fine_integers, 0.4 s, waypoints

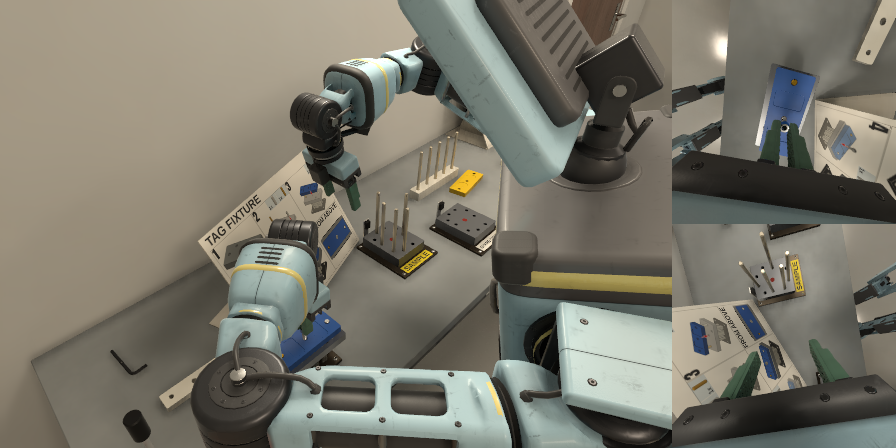R 423 -195 275, -13 -25 -96, -89 46 0, 68. L 424 43 134, -1 0 -100, 90 -44 0, 11. Base. Camera 174 525 787, 27 -74 -61, -95 -33 -3
42335,-19488,27451,15082,-24656,2143,6776,42407,4321,13373,-26622,-16649,80,1076,0,0,0

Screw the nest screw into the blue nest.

42331,-19488,27456,15215,-24631,2159,6776,42335,4356,12238,-26656,-16614,114,0,-44,52,-2
